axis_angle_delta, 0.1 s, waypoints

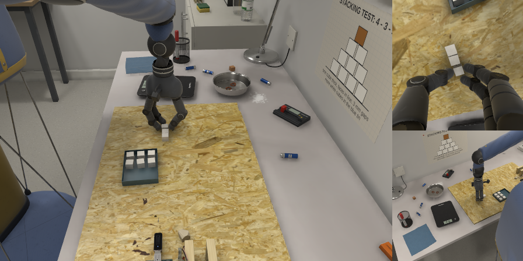R 623 141 37, -1 0 -100, -100 8 1, 17, tips 0 -20 176, 15 22 178, -15 17 177. Base. Camera 888 -632 613, -17 78 -60, 98 21 0

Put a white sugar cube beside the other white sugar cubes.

position: 0.0 0.0 0.1; gripper: 2.6; thumb: 0.0 -0.5 0.0; index: 0.0 0.2 0.0; middle: 0.0 0.6 0.1
base: 0.0 0.0 0.0
